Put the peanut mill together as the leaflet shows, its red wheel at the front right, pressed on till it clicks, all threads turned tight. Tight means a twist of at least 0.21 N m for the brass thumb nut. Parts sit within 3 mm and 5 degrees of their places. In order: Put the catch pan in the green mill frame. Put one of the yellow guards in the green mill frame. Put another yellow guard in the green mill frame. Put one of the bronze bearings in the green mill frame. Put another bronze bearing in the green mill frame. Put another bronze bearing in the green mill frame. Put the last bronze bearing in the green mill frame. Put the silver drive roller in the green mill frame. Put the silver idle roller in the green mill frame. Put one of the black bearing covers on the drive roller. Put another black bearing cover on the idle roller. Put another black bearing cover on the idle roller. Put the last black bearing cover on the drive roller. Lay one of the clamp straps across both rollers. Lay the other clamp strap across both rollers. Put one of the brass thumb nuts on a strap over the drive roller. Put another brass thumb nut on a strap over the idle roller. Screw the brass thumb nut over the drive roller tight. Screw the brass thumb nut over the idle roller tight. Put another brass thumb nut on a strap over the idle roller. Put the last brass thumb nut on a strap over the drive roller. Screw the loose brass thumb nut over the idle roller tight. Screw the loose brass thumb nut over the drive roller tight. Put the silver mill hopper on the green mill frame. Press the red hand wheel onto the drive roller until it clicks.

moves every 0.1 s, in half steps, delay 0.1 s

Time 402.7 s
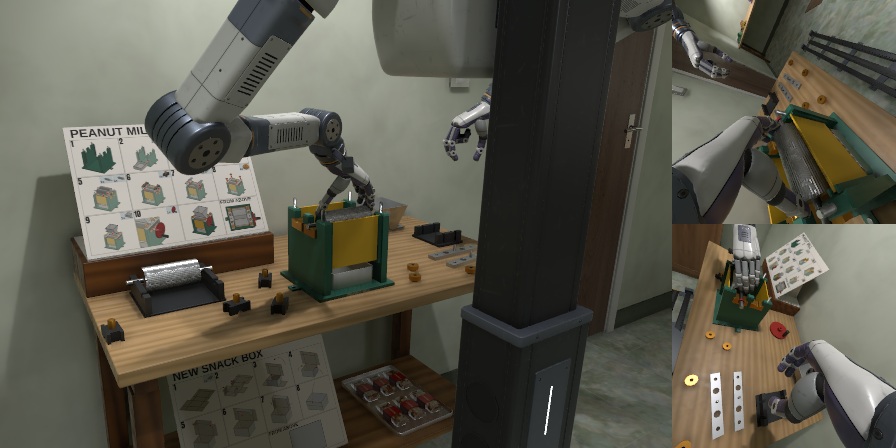C516 R586556598500600500400500504039t515520624i523573625m506573625r490541566l478539559e665467555 L507579542478593530414497448096t516516622i522388620m505388624r488394622l472396602e448527451

hold
L501498497500500500500
hold
hold
L500502500t497486503i499515505m500513502
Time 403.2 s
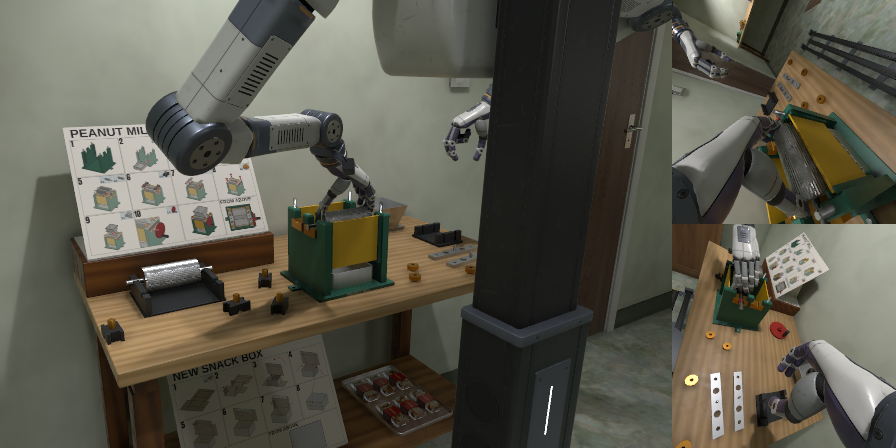C516 R586556598500600500400500504039t515520624i523573625m506573625r490541566l478539559e665467555 L507579542478593531414497448096t516516621i521388620m505388624r488394622l472396602e449527450

Lt499495501i500505502m500504501
L500500500t500501499i500499499m500499499r500499500l500499499
L500498500t500503498i500497498m500497498r500496498l500497498
L500482500t500505497i500495497m500495497r500494497l500494496
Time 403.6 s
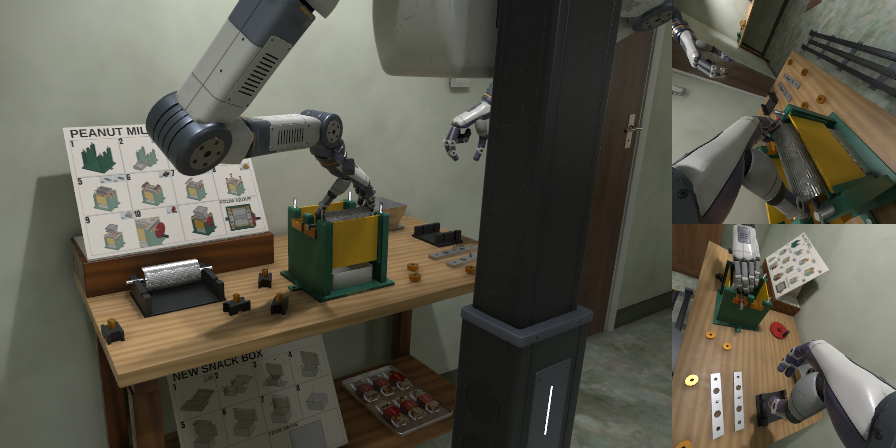C516 R586556598500600500400499504039t515520624i523573625m506573625r490541566l478539559e665467555 L508579542478593531414497448096t516518620i521386619m505386623r487393621l472395601e449527451

L496462500t500503498i500498498m500497497r500494496
L476442495t500504497i500492494m500492493r500489493l500491492
L450436492t501506496i500496497m500495495
L410446486t499505497i500499500m499497497l500495496
